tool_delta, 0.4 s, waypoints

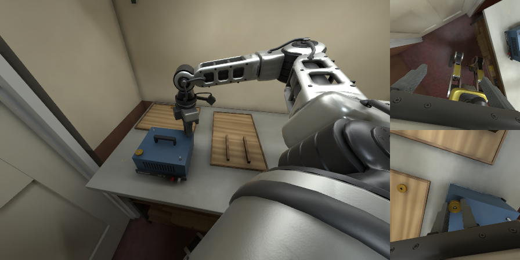R -28 348 381, 0 100 0, 36 0 -93, 23. L -305 83 -34, 0 100 0, 74 0 67, 110. Base. Head -42 42. Camera 450, 0 67 75, 100 0 0

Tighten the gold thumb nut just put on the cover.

R500499500500500411511 L500500500 B500500500
